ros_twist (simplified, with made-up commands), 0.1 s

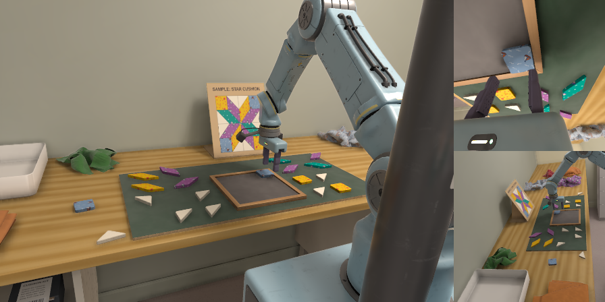R 612 -73 54, 0 0 -100, 100 1 0, 52. Base. Camera -214 424 405, 87 -37 -32, -38 -92 4

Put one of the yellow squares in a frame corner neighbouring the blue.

twist: {linear: {x: -0.140, y: -0.197, z: 0.003}, angular: {x: -0.01, y: 0.00, z: 0.13}}
gripper: {position: 0.052}
cmd_vel: {linear: {x: 0.000, y: 0.000}, angular: {z: 0.00}}
